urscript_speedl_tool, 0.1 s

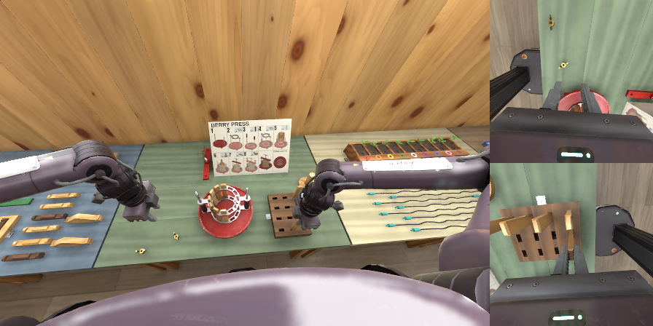R 209 633 214, 0 100 0, 7 0 -100, 9. L -315 555 215, 0 100 1, -7 -1 100, 34. Base. Camera 776, 0 79 62, 100 0 0

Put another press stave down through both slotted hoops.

speedl(in_tool([0.003, 0.000, -0.133, 0.00, 0.00, 0.00]), a=5) # right
rq_move(255) # right
speedl(in_tool([0.000, 0.000, 0.000, 0.00, 0.00, 0.00]), a=5) # left
rq_move(175) # left
set_base([0.000, 0.000, 0.00])
